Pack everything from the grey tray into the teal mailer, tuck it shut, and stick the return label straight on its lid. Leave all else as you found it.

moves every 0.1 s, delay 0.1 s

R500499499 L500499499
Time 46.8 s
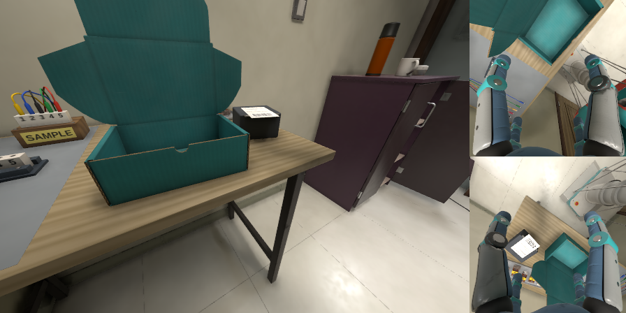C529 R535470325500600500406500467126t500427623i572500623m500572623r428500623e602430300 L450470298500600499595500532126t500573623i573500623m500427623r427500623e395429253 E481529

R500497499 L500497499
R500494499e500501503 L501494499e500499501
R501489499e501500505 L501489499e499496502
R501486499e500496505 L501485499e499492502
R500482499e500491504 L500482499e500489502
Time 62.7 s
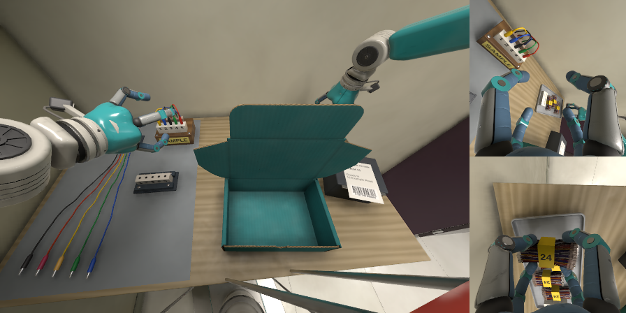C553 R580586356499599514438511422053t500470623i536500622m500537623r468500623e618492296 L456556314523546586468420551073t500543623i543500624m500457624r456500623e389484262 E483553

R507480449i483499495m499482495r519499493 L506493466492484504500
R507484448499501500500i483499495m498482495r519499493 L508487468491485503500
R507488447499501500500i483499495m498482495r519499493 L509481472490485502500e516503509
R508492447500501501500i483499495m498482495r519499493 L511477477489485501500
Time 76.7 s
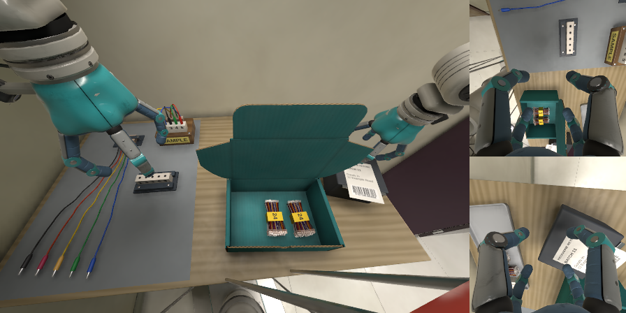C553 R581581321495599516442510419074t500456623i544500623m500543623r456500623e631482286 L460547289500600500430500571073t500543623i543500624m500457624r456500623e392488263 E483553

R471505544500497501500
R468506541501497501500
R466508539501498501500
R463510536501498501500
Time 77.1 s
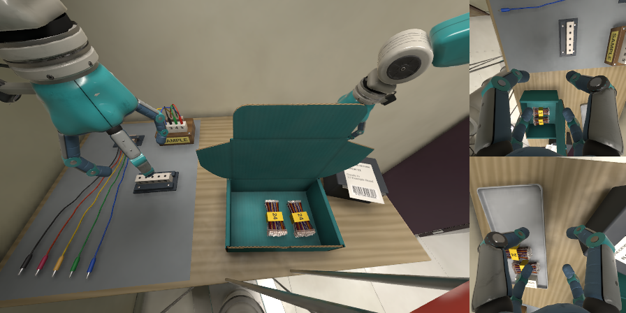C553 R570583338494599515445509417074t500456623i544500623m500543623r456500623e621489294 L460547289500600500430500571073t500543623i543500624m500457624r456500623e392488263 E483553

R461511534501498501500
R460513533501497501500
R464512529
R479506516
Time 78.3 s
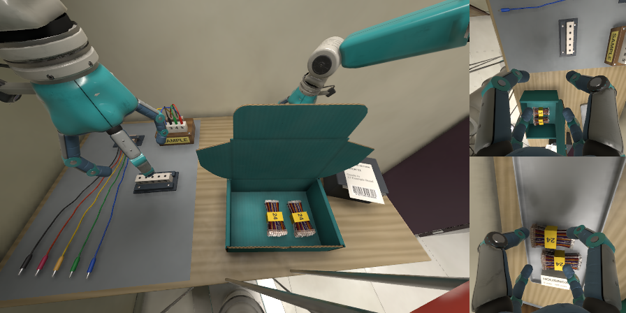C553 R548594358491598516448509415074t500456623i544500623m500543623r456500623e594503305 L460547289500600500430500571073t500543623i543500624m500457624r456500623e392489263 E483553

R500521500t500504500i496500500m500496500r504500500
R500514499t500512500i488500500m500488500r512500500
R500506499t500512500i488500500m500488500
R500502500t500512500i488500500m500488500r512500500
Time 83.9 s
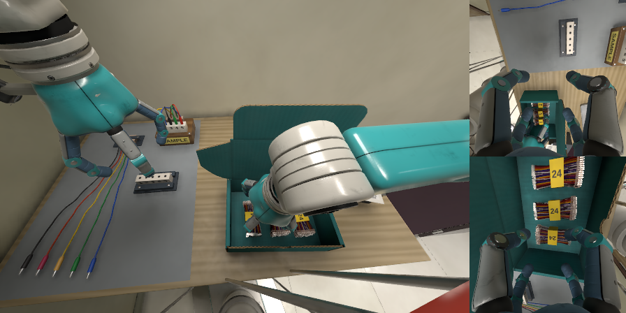C553 R519581277495598517431509428071t500457623i542500623m500542623r457500623e596528279 L460548289500600500430500571073t500543623i543500624m500457624r456500623e392489263 E483553

R557498498t500499500
R557500498500497500500i501500500m500501500
R557501499500497499500
R556500500500497499500
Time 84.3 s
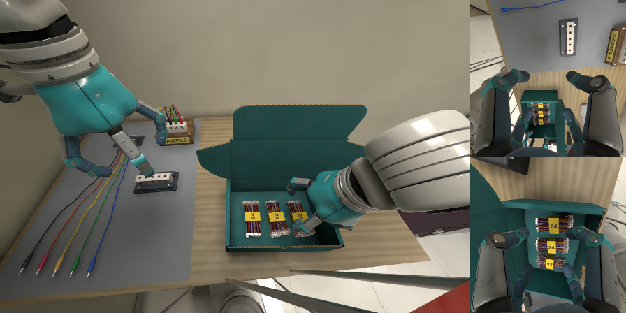C553 R544580277495598517434510425073t500456623i543500623m500543623r457500623e620514275 L460547289500600500430500571073t500543623i543500624m500457624r456500623e392489263 E483553

R556500501500497500500
R557500503500497500500
R556500506500498499500
R554499513500498499500
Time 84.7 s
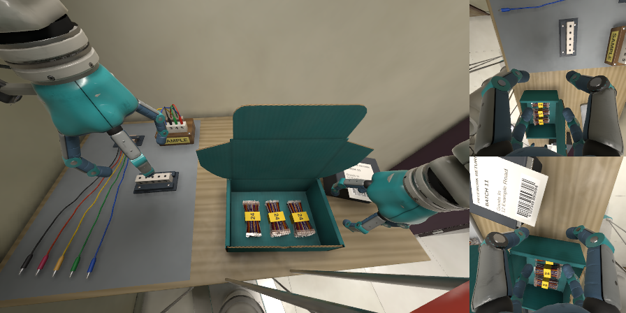C553 R568581278495598517438510423074t500456623i543500623m500543623r457500623e637492270 L460547289500600500430500571073t500543623i543500624m500457624r456500623e392489263 E483553

R550498521500497500500
R540497533500497500500
R526497545501498499500
R508496552501498499500
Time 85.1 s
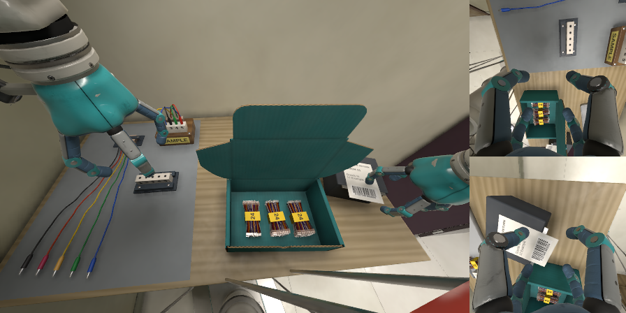C553 R586580287495598517440510420074t500456623i543500623m500543623r457500623e641478270 L460547289500600500430500571073t500543623i543500624m500457624r456500623e392489263 E483553

R493495553500497500500
R483495552500497500500
R477496551500497499500
R473497549
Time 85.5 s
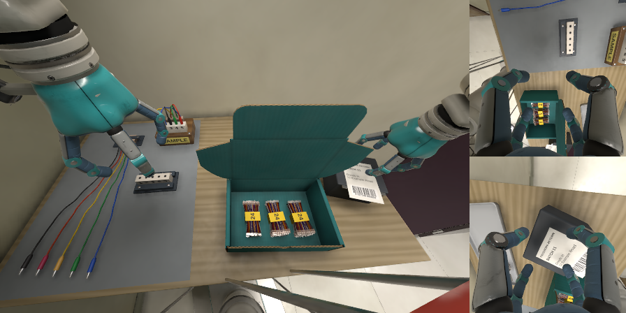C553 R585579310495598517444511418074t500456623i543500623m500543623r457500623e637477278 L460547289500600500430500571073t500543623i543500624m500457624r456500623e392489263 E483553

R471499547500498500500
R467501545500497500500
R463503542500497499500
R459507536501497499500
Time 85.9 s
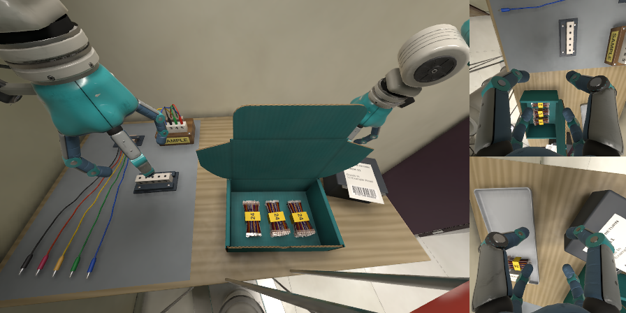C553 R570579333494598516448511416074t500456623i543500623m500543623r457500623e623487294 L460547289500600500430500571073t500543623i543500624m500457624r456500623e392489263 E483553

R456510531501498500500e460520526
R453514524500498500500
R451516518501497500500
R450518514501497499500
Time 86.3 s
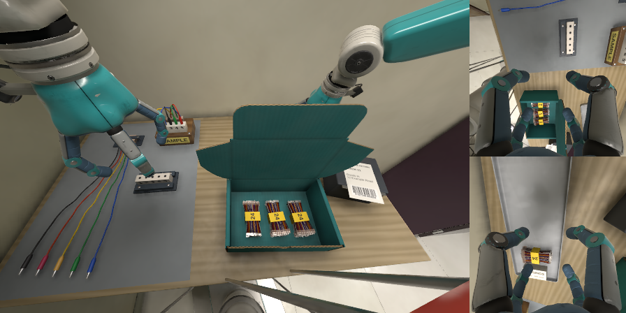C553 R551585346494599516451511414074t500456623i543500623m500543623r457500623e604496304 L460547289500600500430500571073t500543623i543500624m500457624r456500623e392489263 E483553

R453517512501498499500
R470509507
R490502502
hold
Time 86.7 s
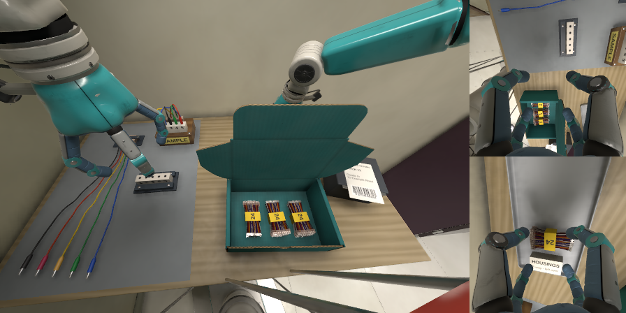C553 R535591350495598517453512412074t500456623i543500623m500543623r457500623e591502306 L460547289500600500430500571073t500543623i543500624m500457624r456500623e392489263 E483553

hold
hold
hold
R500510498499501503500
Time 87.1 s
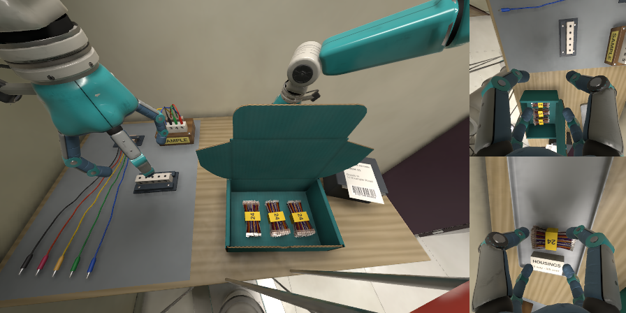C553 R535591350495598517453513413074t500456623i543500623m500543623r457500623e591502307 L460547289500600500430500571073t500543623i543500624m500457624r456500623e392489263 E483553

R499521498498502504500
R499524498499502503500
R499520499t500504500i496500500m500496500r504500500
R500514499t500512500i488500500m500488500r512500500
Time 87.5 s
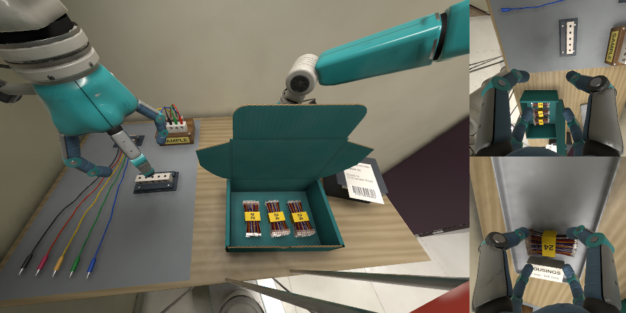C553 R534598350491598515451509413074t500456623i543500623m500543623r457500623e588506305 L460547289500600500430500571073t500543623i543500624m500457624r456500623e392489263 E483553

R501508499t500512500i488500500m500488500r512500500
Rt500512500i488500500m500488500r512500500
Rt500504498i496500498m500496498r507500498
Rt500509496i490500496m500490496r516500495
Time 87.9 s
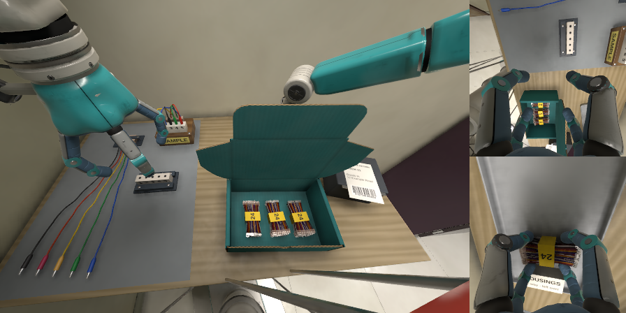C553 R534603350491598516451509414055t500464624i533500624m500533624r463500624e586509304 L460547289500600500430500571073t500543623i543500624m500457624r456500623e392489263 E483553

Rt500514495i484500494m500484494r523500492
Rr522500493
hold
R502489498
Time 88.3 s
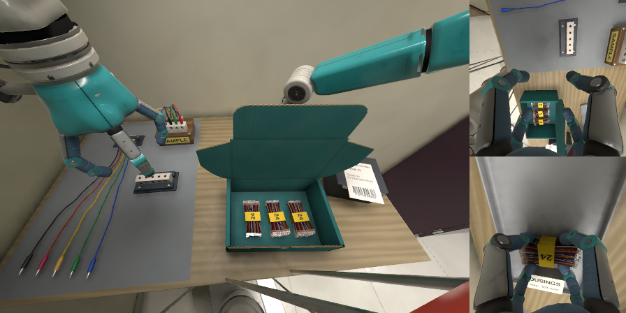C553 R534603350491598516451509413053t500465623i532500622m500531622r464500623e586509304 L460547289500600500430500571073t500543623i543500624m500457624r456500623e392489263 E483553

R505470496
R515461491
R530466481
R541474474
